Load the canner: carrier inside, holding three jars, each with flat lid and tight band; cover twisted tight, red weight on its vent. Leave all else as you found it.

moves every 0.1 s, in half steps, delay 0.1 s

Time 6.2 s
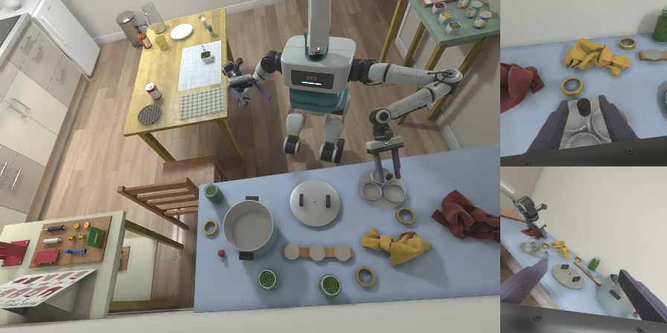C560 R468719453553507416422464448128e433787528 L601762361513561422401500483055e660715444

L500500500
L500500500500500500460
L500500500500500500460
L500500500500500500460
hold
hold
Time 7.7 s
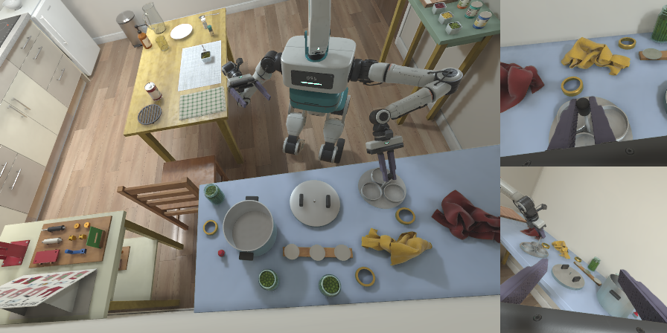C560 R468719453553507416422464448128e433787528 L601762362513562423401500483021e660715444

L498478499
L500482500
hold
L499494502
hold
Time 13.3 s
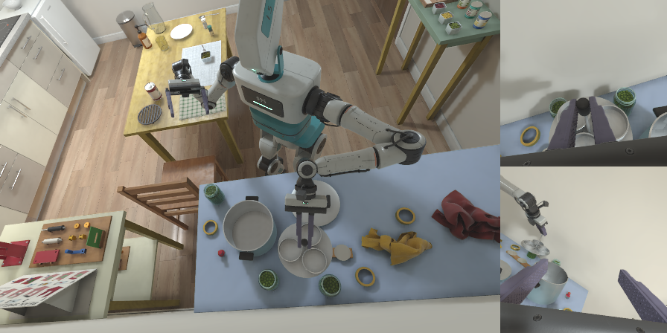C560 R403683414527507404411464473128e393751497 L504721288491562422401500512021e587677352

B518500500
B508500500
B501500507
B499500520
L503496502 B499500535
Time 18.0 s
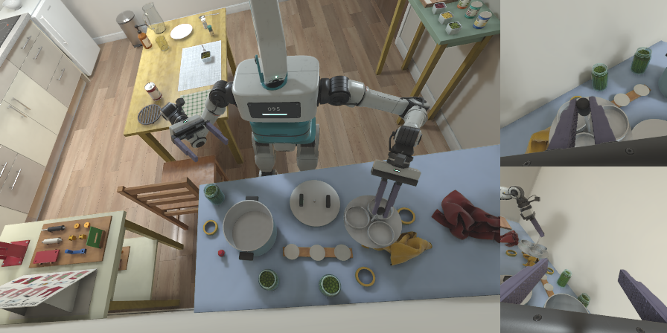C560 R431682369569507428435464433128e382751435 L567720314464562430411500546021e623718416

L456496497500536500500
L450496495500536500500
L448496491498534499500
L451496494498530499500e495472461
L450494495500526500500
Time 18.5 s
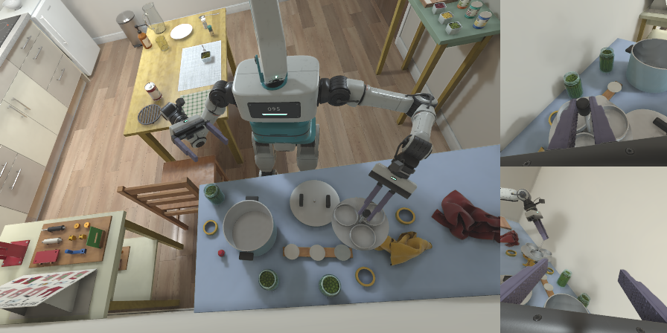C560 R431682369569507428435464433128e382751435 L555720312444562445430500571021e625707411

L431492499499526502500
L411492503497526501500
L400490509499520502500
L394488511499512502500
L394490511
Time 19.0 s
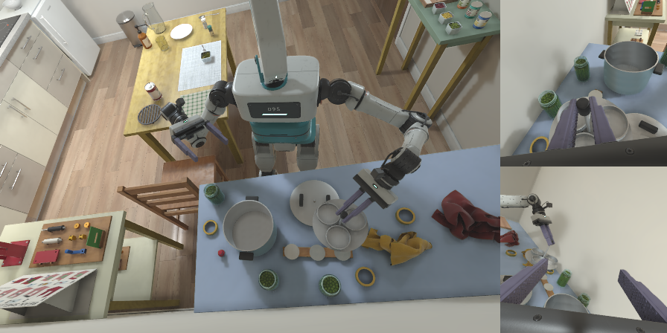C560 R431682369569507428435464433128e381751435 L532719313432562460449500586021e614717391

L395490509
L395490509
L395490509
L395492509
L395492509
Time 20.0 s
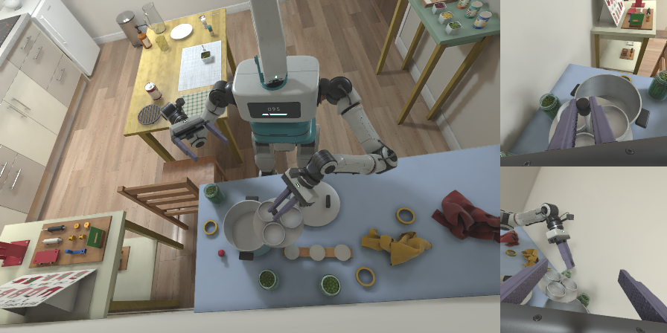C560 R431682369569507428435464433128e381751435 L477717317432562460450501586021e580720363

L405506508
L426506506
L452504504
L477502502
hold
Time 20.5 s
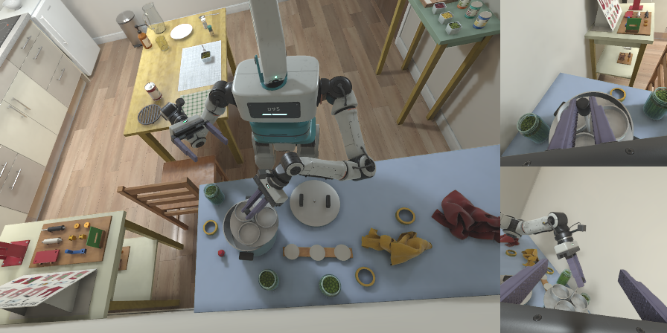C560 R431683369569507428435464433128e381751435 L454719319432562460450500586021e562719358

L500496500
hold
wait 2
L494500498
L488504497
L479510495
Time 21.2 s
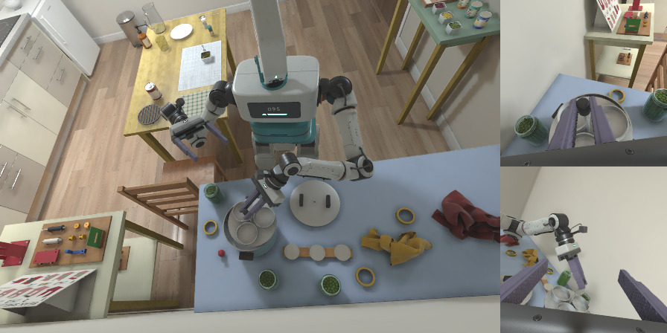C560 R431682369569507428435464433128e381751435 L452720319432561460450500586021e560719357

L475516495502502501500
L481526497
L492536497
L498550499
L500560500
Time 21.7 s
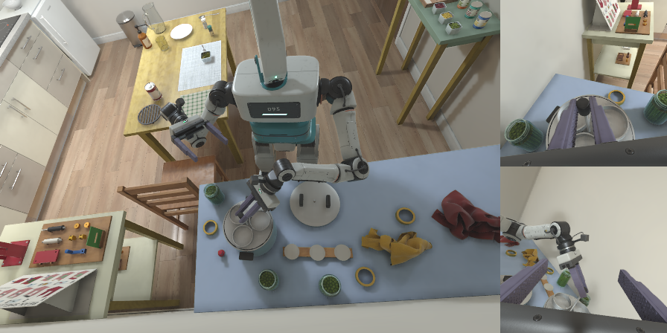C560 R431682369569507428435464433128e381751435 L447727318431561461450499587021e558724359

L502570501
L502572501
L501574503
L502572501
L502568501
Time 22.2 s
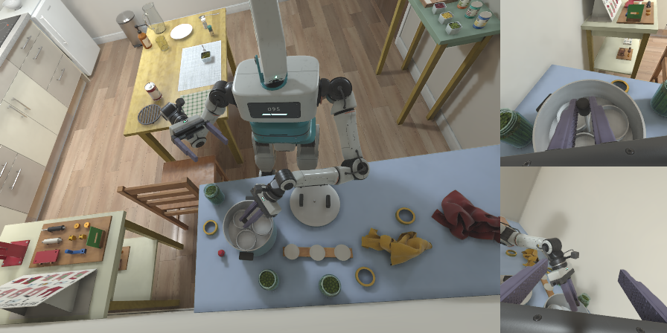C560 R431682369569507428435464433128e381751435 L447747318431561461450500587021e561734365

L502556501
L501540503
L499526502
L500512500
L501506503
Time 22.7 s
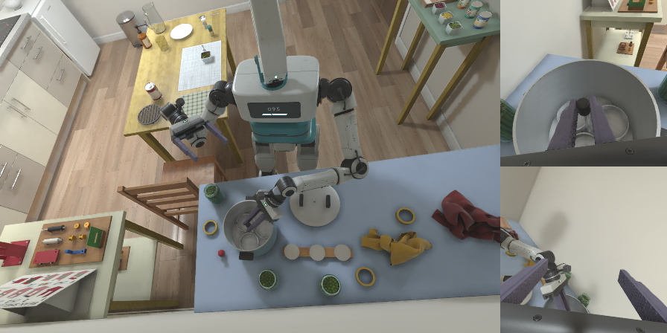C560 R431682369569507428435464433128e381751435 L447760318431561461450500587021e562738368

L502502501
hold
L500500500
hold
L500502500500500500526
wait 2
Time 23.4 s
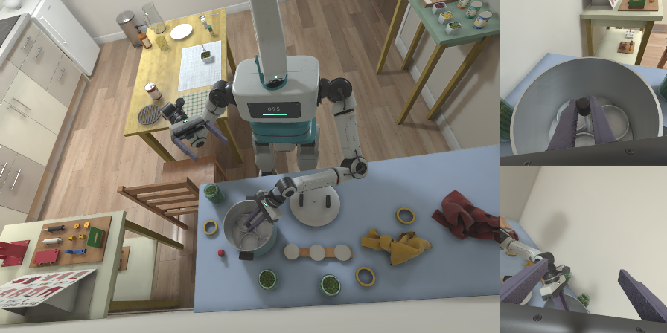C560 R431682369569507428435464433128e381751435 L448760318431561461450500587021e562739368

hold
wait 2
L500500500
hold
hold
R502500501502496501500 L499490502
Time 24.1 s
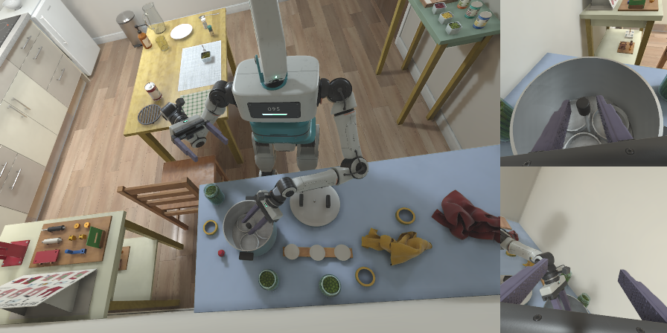C560 R431682369569507428435464433128e381751435 L448761318431561461450500587047e562739368

R502502504504488505500 L500478500
R504504505506480509500 L503460499
R504506505509472511500 L508448498500498500536
R504504508510468514500 L526442493500496500500
R504504508510468514500 L547442488500496500500
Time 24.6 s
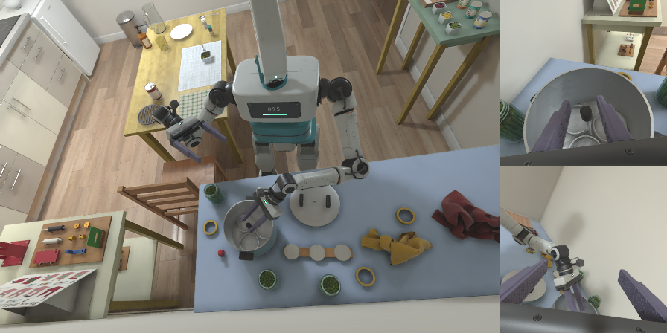C560 R432683370582518445453464419128e374743431 L450750317432561460449500586047e563734366

R504504508509468516500 L568442481500494500500
R503506509507468514500 L579448479500492500500
R503506509506468516500 L586460476500490500500
R502504508506468516500 L588476477500490500500
R500504510505468518500 L588504477500492500500
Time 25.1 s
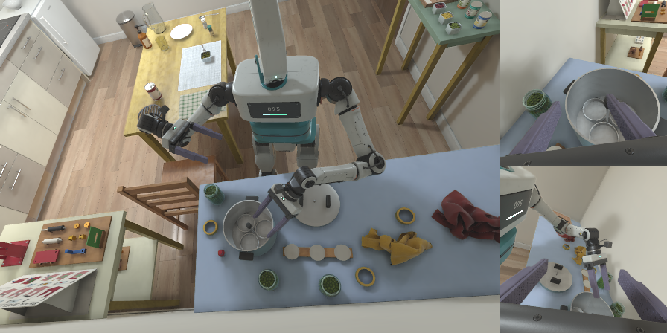C560 R433685373591533474486466407128e368730423 L472737311435561454442500582083e579729367

R500504510503468517500e489452466 L588530477500492500500
R500504510503468517500e484444477 L589546476500490500500
R499504509500468517500e482438483 L588552477500490500500
R497504508500468517500e487440479 L588552477500492500500
R497506508500468517500e495448475 L588552477500492500500
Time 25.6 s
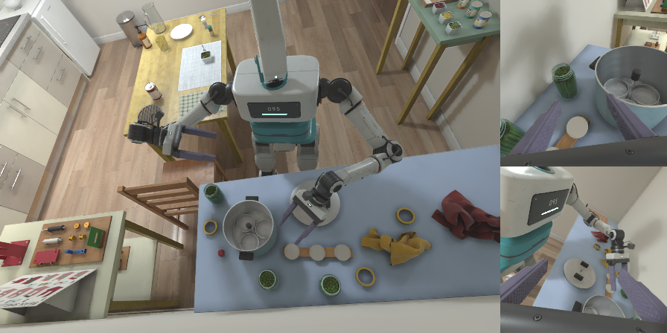C560 R433686375588547501518468407128e365717417 L493747306439561450437500577083e593730376

R497506508499470516500e505456467 L588554477500490500500
R496504507497472515500e510460463 L588552477500490500500
R498502503497478512500e508470474 L589554478500490500500
R499502502499486509500 L591552477500490500500
L589552476500490500500
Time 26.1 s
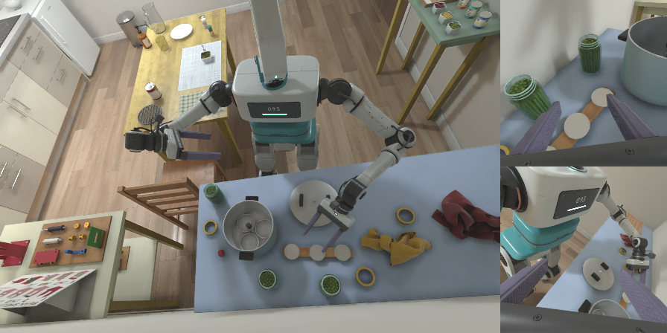C560 R432687377577559522546471416128e366705408 L520763299444561444429500571083e609727392

R499502502500498500500 L588552477500490500500
L584552479500492500500
R500500500 L578546480498492499500
L561536485498494499500
L538522490500496500500
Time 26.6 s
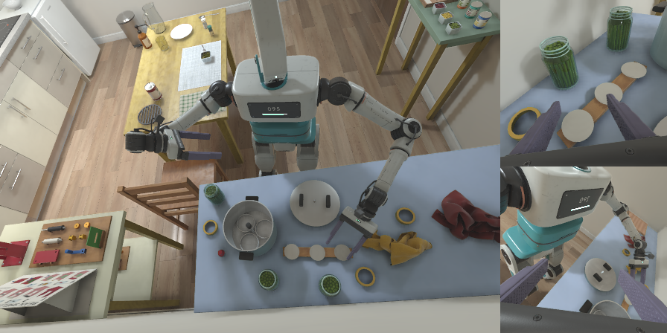C560 R432687377577559523547471416128e366705408 L540775293448560440425500566083e614725398

L518510495
L506504499
hold
hold
hold
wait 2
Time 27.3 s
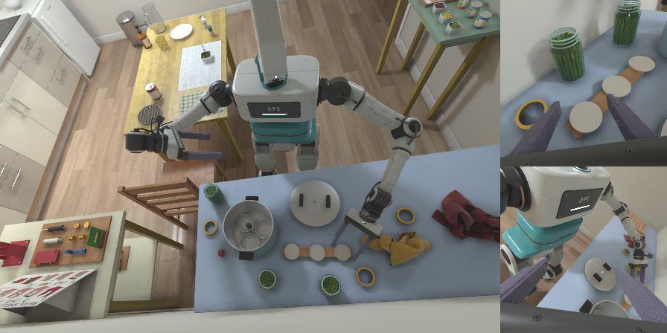C560 R432687377577559523547471416128e366705408 L544777292448560439424500565083e614725399

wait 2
L498506499
L498512499
L498524499
L500530500500498500500
L500526500
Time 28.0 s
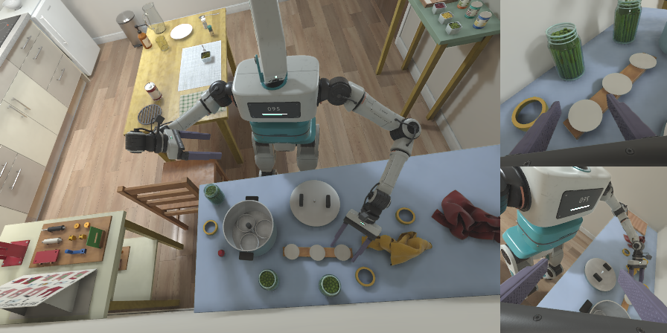C560 R432687377577559523547471416128e366705408 L543782292448560439424500564083e613727398

L500518500
L500510500
hold
hold
L500500500500500500476
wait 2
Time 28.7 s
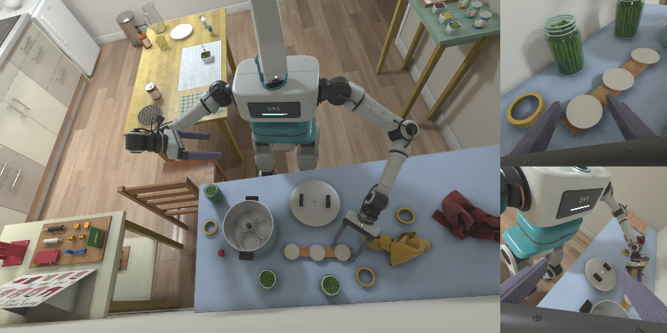C560 R432687377577559523547471416128e366705408 L543784292449560439423500564083e612728399

hold
hold
hold
L500500500500500500493
L500500500500500500504
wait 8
L501500498
hold
hold
hold
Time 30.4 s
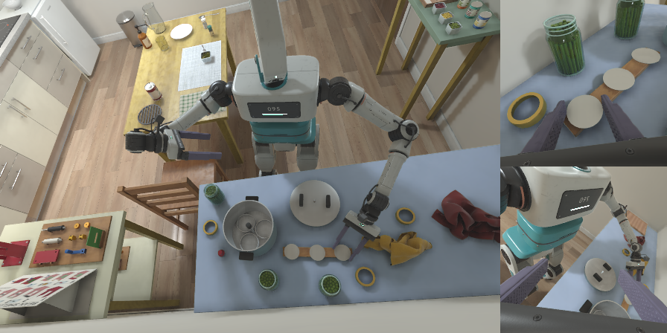C560 R432687377577559523547471416128e366705408 L544784292449560439423500564064e612728398

L500490500
L498476499
L495454489500496500500
L490432479500490500500
L484414470500486500500
L480408462500484500500
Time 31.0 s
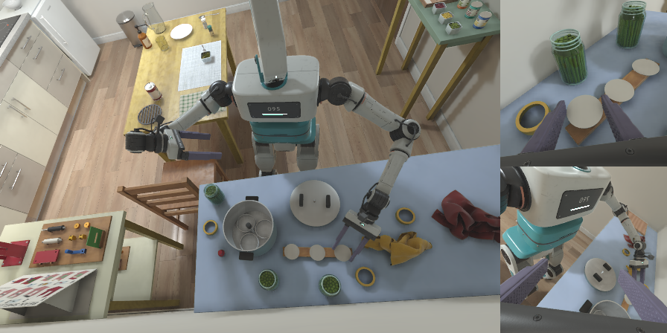C560 R432687377577559523547471416128e366705408 L542775290451560437421500561064e613726397

L477406458500482500500
L479406457500480500500
L475424452498480499500
L469450445497482501500
L463486437499482502500
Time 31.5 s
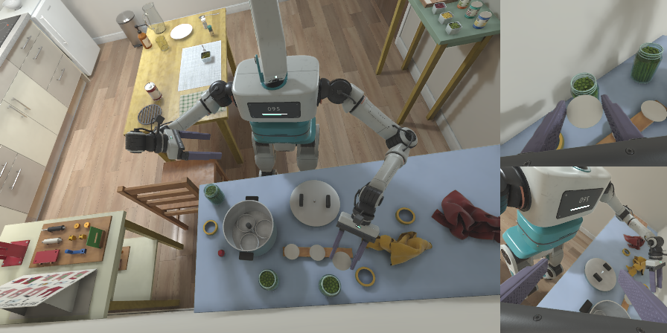C560 R432687377577559523547471416128e366705408 L536751278463560430412500547064e605726385

L461514433500482500500
L466524446500486500500
L479520464498492499500
L491510482
hold
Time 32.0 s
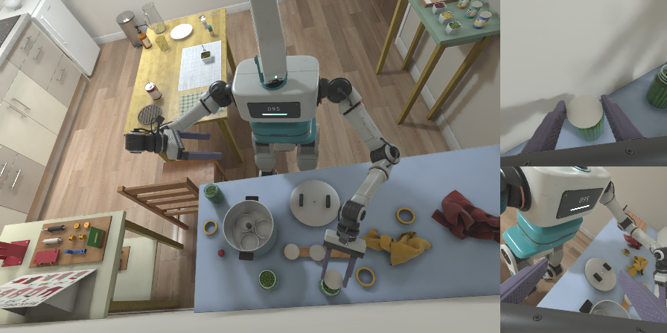C560 R432687377577559523547471416128e366705408 L527752263472560425406500535064e589729373

hold
hold
L498504496502500501500
L496508492
L493512488
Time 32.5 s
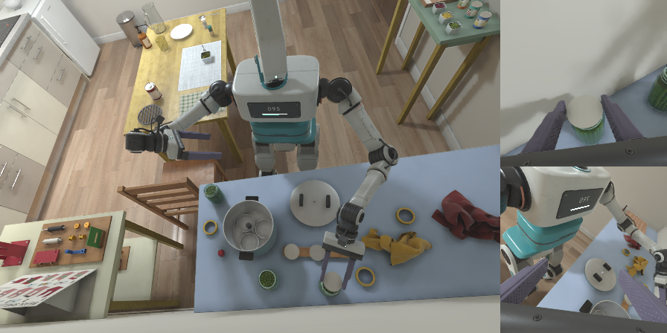C560 R432687377577559523547471416128e366705408 L527753262472560425406499535064e588730372

L495516487
L497518491
L498518496
L498514499
L500508500
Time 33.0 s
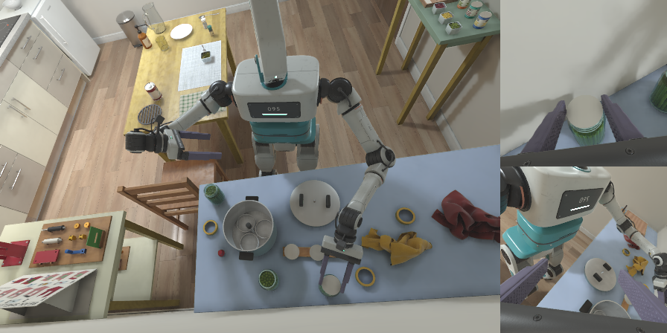C560 R432687377577559523547471416128e366705408 L526757260472560425406499535064e586731372

hold
hold
hold
L500500500500500500511
hold
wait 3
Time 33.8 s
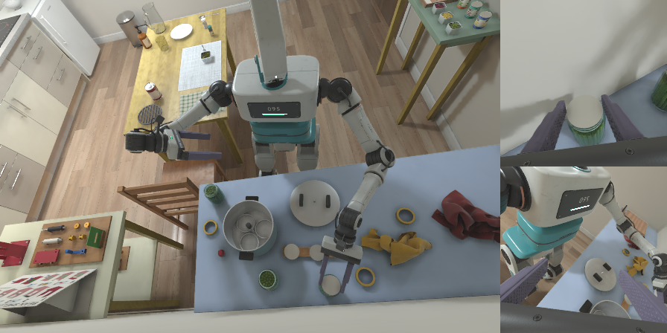C560 R432687377577559523547471416128e366705408 L526758260472560425406499535075e586731372

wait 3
L502492501
L506480502503500499519
L519464503
L536454507503500499500
L560458514504500498500
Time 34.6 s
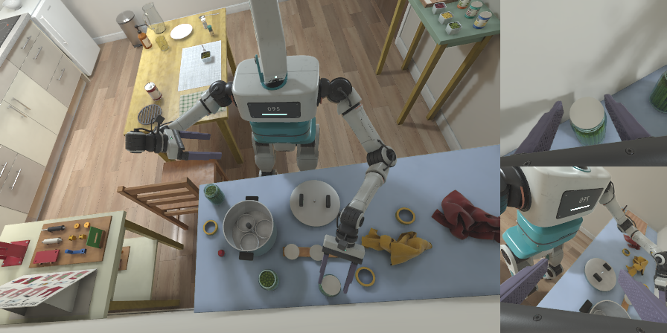C560 R432687377577559523547471416128e366705408 L529752261472561426406499535075e589728372

L577468518504500498500
L586484519504500498500
L586506519506500499500
L575534517506500499500
L559558513506500499500
